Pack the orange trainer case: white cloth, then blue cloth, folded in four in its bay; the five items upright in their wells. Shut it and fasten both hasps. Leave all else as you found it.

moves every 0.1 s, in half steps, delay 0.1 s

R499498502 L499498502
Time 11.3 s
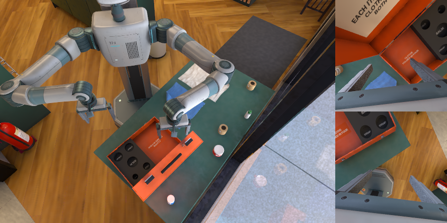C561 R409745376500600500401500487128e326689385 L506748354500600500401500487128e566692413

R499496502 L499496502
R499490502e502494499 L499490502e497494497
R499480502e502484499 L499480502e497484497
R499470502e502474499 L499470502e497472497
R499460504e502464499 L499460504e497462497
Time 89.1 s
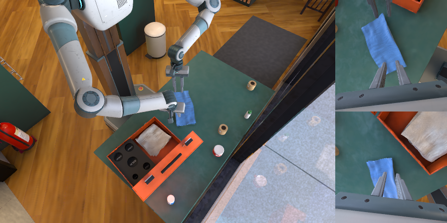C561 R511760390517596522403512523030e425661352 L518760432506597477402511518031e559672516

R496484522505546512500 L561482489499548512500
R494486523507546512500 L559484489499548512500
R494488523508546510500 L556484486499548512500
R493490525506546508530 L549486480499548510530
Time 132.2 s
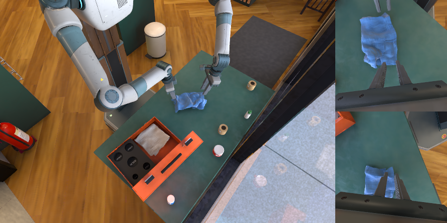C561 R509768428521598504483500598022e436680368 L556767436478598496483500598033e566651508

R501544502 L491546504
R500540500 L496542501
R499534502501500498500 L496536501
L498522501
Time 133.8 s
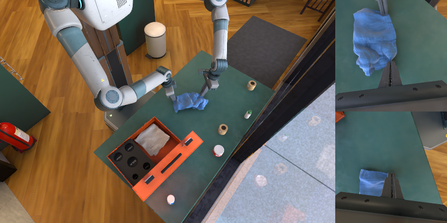C561 R509776428523597504482500598001e434685371 L554776436477597495482501598003e563659507

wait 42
R499492498 L499496504
R502478494500498500500 L499482502502498501500
R506448487500496500500e512464478 L504456499502496499500
R512418480499492502500 L510428494501494498500
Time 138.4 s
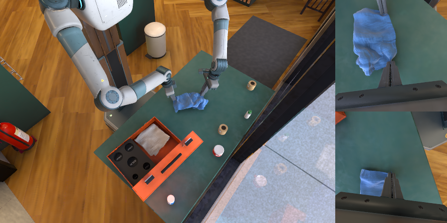C561 R510774427523597504481500598001e435683370 L555775436477597495481500598003e564658508

R515390475499490502500 L514402493501492498500e524434511
R519374470499488502500 L519386493501490498500e525426513
R522366465499488502500 L522376489501490498500e524422513
R528366458499488502500 L526372488501488498500e521424514
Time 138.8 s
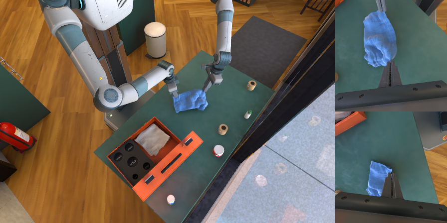C561 R512758424522597505476501597001e437675365 L557761435478597494477501597003e567649510

R534372451499484504500 L529372485501486498500e517426513
R540376444499478504500 L534374482502482499500e513430506
R546382438499474504500 L539376479502476499500e510432503
R550388431499472504500 L544380477502470499500e507436498
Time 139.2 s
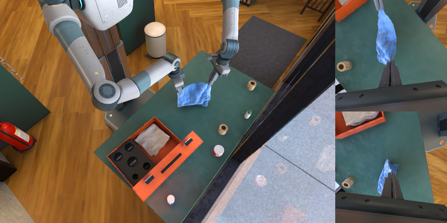C561 R518738416520598506467501594001e440660359 L563741432480598493469501595003e570636513

R555392426499470504500 L546380475503468497500e504438499
R556396424499470504500 L551384472503468497500e501440490
R555402428499472504500 L549392474501470496500
R549412434499476504500 L544406477501472496500
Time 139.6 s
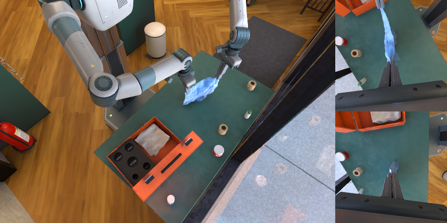C561 R527721404517598509452500588001e443646355 L570722428483598491453500588003e572626514

R536432450499480502500 L531430484501478498500
R526452464 L520450489501486498500
R514472479498492499500 L510470492
hold
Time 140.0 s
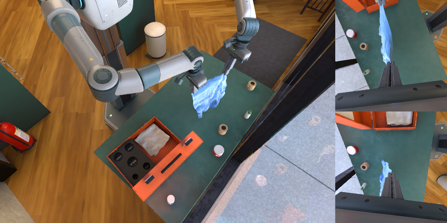C561 R534710395514598510443500582001e446637356 L576711425485598489443500582003e572618513

hold
R496498501
L498498501
hold
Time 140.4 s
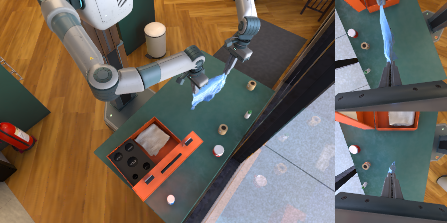C561 R534710395514598510443500582001e446636356 L577710425485598489443500582003e571618513

hold
hold
hold
hold
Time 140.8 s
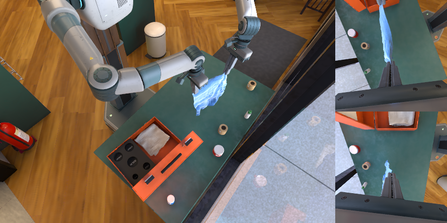C561 R534710395514598510443500582001e446636356 L577710425485598489443500582003e571618513

hold
hold
hold
hold
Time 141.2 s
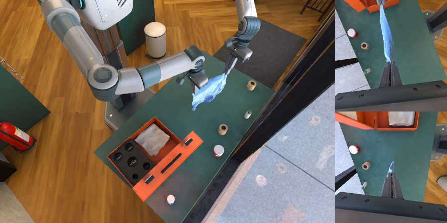C561 R534710395514598510443500582001e446636356 L577710425485598489443500582003e571618513

hold
hold
R492506506 L494506509
R488518515 L487518517
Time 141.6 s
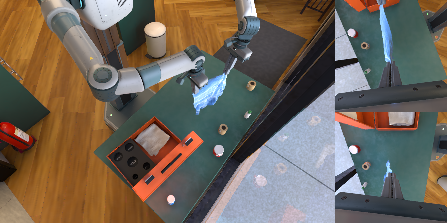C561 R534710395514598510443500582001e446636356 L577710425485598489443500582003e571618513

R477538531 L477538531
R468554543 L468552543500498500500e506522522
R461564554 L459564553e506524533
R455570558 L457570559e505526535
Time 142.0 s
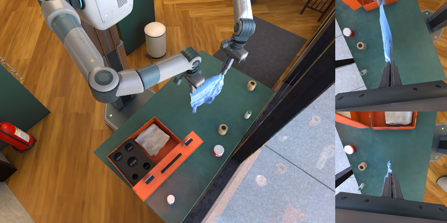C561 R530718401514598510443501582001e445641356 L573718431486598489443500582003e572621518

R454574562 L454574562
R454574564 L452576564
R451578566 L451576566
R451578566 L451578567
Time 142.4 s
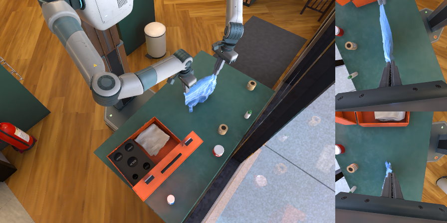C561 R523730411514599509443500582001e444649357 L566730441486598489442500582003e573626525

R451576567 L451576567e501536535
R449578567 L451578567e499538533
R451576567 L451576567e499536529
R449578565 L451576567
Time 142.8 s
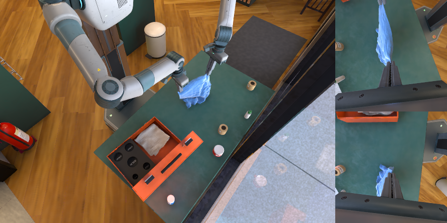C561 R516742421514598510443501582001e443659360 L558743451485598489442501582003e573631531

R451578566502500501500 L451576567
R449578565 L451576566
R451576566 L451576566
R454574562 L454574562
